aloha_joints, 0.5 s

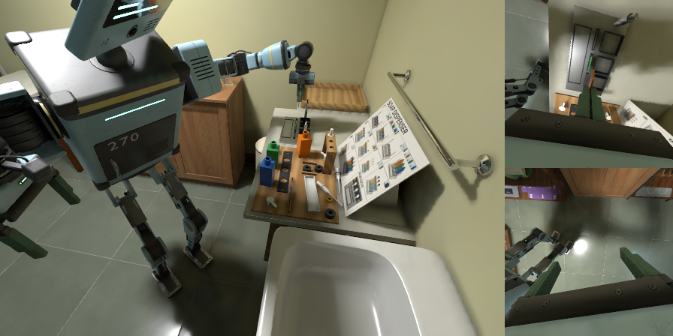R joints 124 70 -69 134 -72 99 -162, 363 -274 296, 10 12 -99, 75 -66 -1, 110. L joints -36 65 81 87 85 -104 -84, 228 715 181, 6 -9 -99, 84 54 0, 2. Torso joints 391. Base. Camera 823 -210 657, -54 54 -64, 72 70 -1
[-0.621, 1.131, 1.415, 1.524, 1.477, -1.809, -1.473, 0.01, 2.163, 1.223, -1.197, 2.333, -1.252, 1.726, -2.830, 1.00, 0.391, 0.000, 0.000, 0.000]

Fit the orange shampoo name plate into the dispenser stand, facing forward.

[-0.586, 1.110, 1.204, 1.321, 1.449, -1.603, -1.673, 0.00, 2.164, 1.222, -1.197, 2.333, -1.252, 1.727, -2.830, 1.00, 0.391, 0.000, 0.000, 0.000]
